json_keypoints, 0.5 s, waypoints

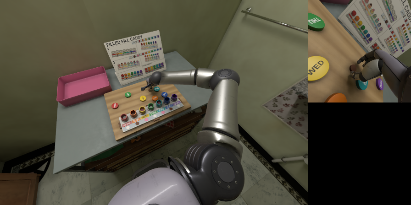R 581 -226 48, 2 0 -100, 100 -9 2, 19, tips 13 18 104, 13 60 105, 5 37 62, -8 34 55. Base. Head -26 55. Camera 116 -34 591, 51 -25 -82, -44 -90 0
{"arm": {"points": [578.4, -226.2, 167.7, 561.4, -224.2, 47.4, 599.8, -227.8, 48.1], "thumb": [12.6, 17.6, 104.3], "index": [13.0, 60.4, 104.9], "middle": [4.8, 37.0, 62.2], "ring": [-8.3, 33.6, 55.2]}, "base": [0.0, 0.0, 0.000], "head": [-0.456, 0.960]}

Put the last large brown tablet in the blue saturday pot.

{"arm": {"points": [577.9, -225.9, 157.0, 565.7, -224.3, 36.8, 594.5, -227.0, 37.3], "thumb": [12.7, 24.7, 104.3], "index": [13.1, 54.3, 105.0], "middle": [4.7, 37.0, 62.3], "ring": [-8.2, 33.7, 54.6]}, "base": [-0.1, -0.1, 0.000]}
